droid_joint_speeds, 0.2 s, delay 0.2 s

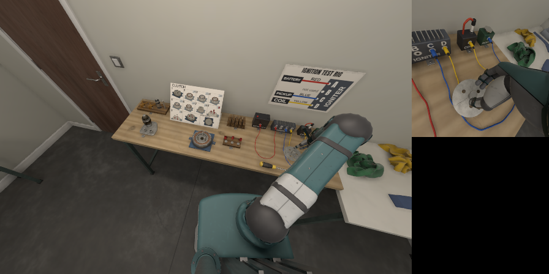R joints 47 57 85 14 34, 510 -441 88, 15 33 -93, 25 -93 -28, 34, tips 15 23 125, 24 71 125, 7 71 125. Torso joints 783. Base. Head 1 54. Camera 13 174 876, 59 1 -81, 2 -100 0

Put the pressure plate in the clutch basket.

[0.00, 0.16, -0.06, -0.12, -0.05, 0.64, 0.000, 0.000, 0.000, 0.000, 0.000, 0.000, 0.000, 0.000, 0.000, 0.000, 0.000, 0.000, 0.00, 0.00, 0.00]
